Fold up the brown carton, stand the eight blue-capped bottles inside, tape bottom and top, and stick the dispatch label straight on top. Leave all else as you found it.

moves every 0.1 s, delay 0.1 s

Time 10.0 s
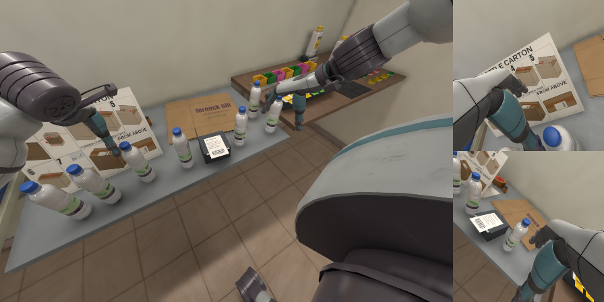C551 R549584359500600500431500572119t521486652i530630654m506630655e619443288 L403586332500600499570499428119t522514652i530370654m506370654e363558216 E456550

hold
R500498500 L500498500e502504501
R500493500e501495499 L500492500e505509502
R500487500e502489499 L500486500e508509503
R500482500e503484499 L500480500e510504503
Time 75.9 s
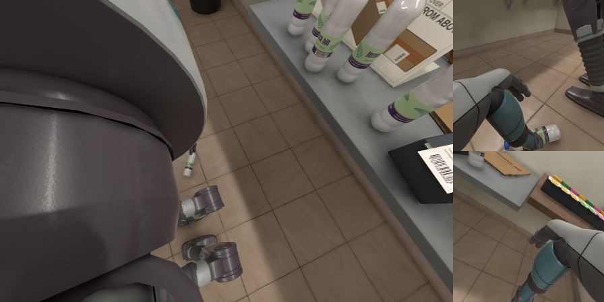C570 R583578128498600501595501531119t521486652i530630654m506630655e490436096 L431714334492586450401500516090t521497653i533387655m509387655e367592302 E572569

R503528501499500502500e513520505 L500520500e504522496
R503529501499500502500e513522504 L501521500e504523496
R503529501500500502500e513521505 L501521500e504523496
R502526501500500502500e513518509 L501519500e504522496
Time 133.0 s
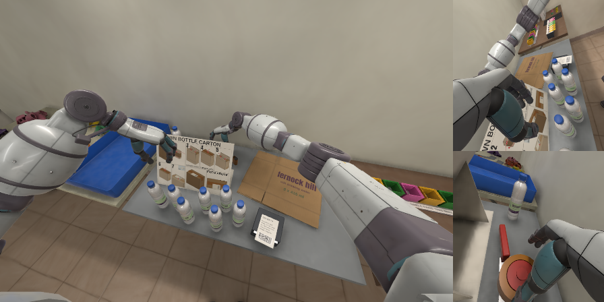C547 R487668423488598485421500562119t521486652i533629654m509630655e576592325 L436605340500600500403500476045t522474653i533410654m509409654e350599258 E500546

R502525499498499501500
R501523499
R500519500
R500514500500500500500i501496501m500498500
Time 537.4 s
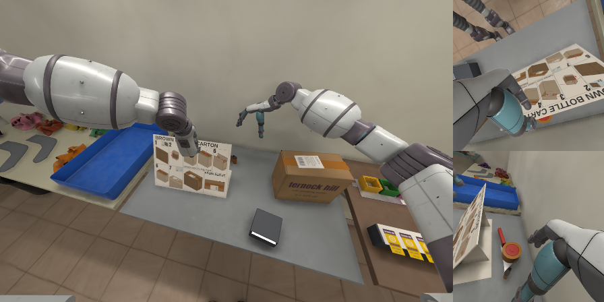C547 R531618404484598485428499569119t521486652i534629654m509630655e627577306 L464609371510553584493416553008t521462653i523422655m509445593e366511303 E500546

R532472473499501500500
R525479478
R517486486
R509493493499500500500
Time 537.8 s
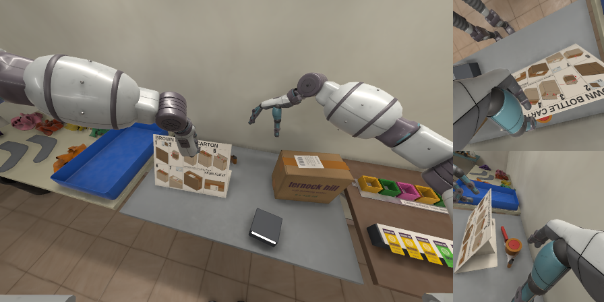C546 R544606393484598485429499570119t521486652i534629654m509630655e641570295 L464609371510553584493416553008t521462653i523422655m509445593e366511303 E500546

hold
R500500500
hold
hold
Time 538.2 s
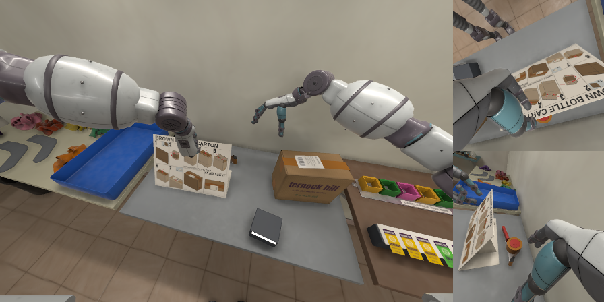C547 R547605391484598485429499570119t521486652i534629654m509630655e643569293 L464609371510553584493416553008t521462653i523422655m509445593e366511303 E500546

L500499499t500504500i499497500
L500498499t500507500i499493500
L499496499t500510500i499490500
L497495499t500511500i499489500
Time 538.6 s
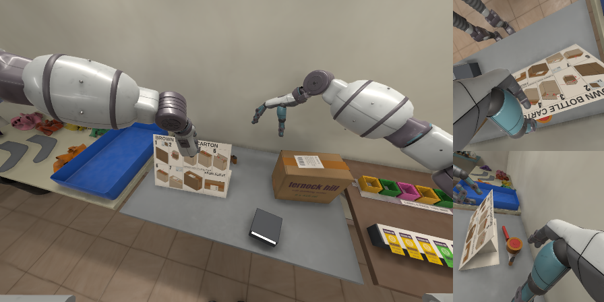C547 R547605391484598485429500570119t521486652i534629654m509630655e643569293 L464608370510553584493416553015t521467653i523417655m509445593e366511303 E500546

L496493498t500511500i499489500
L496492497t500511500i499490500
L496492497t500511500i499490500
L496492497t501511500i500489500
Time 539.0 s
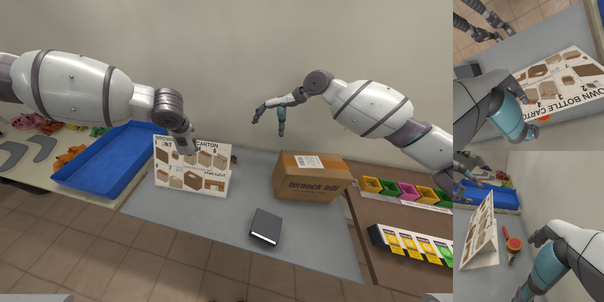C547 R547605391484598485429500570119t521486652i534629654m509630655e643569293 L462605369510553584493416553036t521480653i521403655m509445593e364510300 E500546

L496492497t500511500i500489500
L496492497t500511500i500489500
L495491498t500511500i500490500
L495491498t500511500i500490500
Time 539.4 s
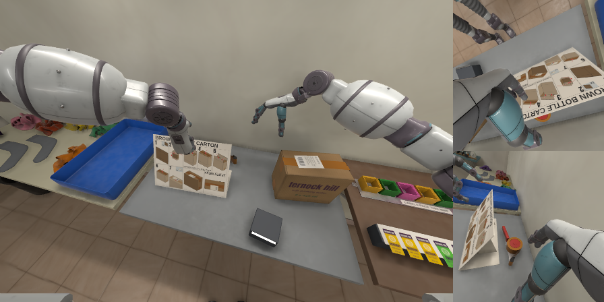C547 R547605391484597484429500570119t521486652i534629654m509630655e643569293 L460602368510553584493416553057t521494653i521389655m509445593e362508298 E500546

L496492497t500512500i500490500
L496492497t500511499i500490498
L496491498t500510499i500491498
L496491498
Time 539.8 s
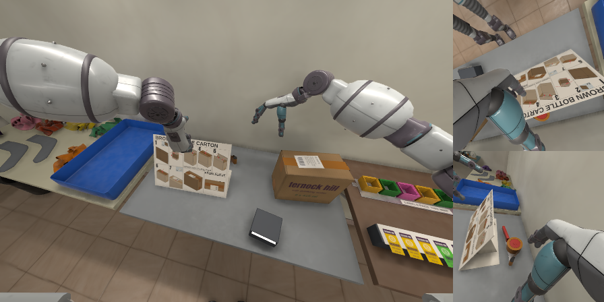C547 R547605391484597484429500570119t521486652i534629654m509630655e643569293 L458598367510553584493416553078t521509653i521375654m509445593e360507295 E500546

L496492497
L496493497
L497495498
L498497499
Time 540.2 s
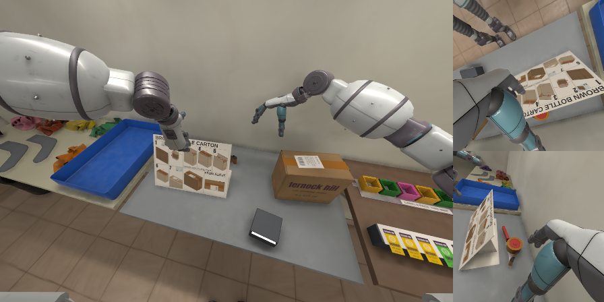C547 R547605391484598484429500570119t521486652i534629654m509630655e643569293 L457594366510553584493416553085t521514652i521371653m509445593e358507292 E500546

L499498500e501496499
hold
hold
hold
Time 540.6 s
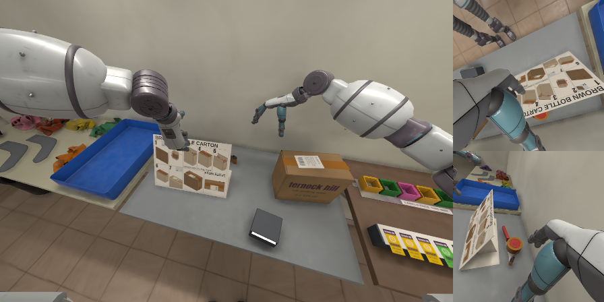C547 R547604391484598484429500570119t521486652i534629654m509630655e643569293 L456594365510553584493416553085t521514652i521371653m509445593e358505291 E500546

hold
hold
L500500499
L500499498
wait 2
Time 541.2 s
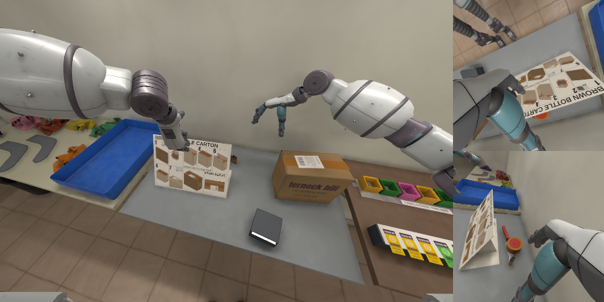C547 R547604391484598484429500570119t521486652i534629654m509630655e643569293 L456593365510553584493416553085t521514652i521371653m509445593e357505291 E500546

hold
hold
hold
hold
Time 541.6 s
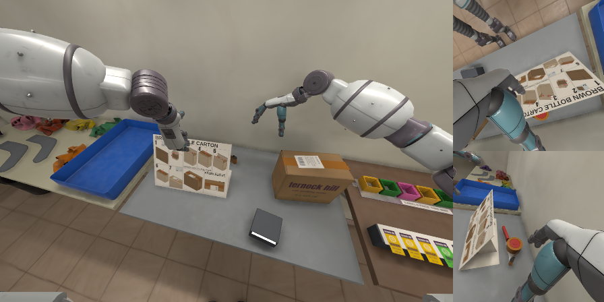C547 R547604391484598484429500570119t521486652i534629654m509630655e643569293 L456593365510553584493416553085t521514652i521371653m509445593e357505291 E500546

hold
hold
hold
hold
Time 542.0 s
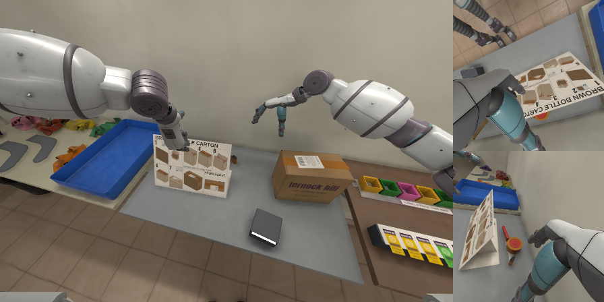C547 R547604391484598484429500570119t521486652i534629654m509630655e643569293 L456593365510553584493416553085t521514652i521371653m509445593e357505291 E500546

done
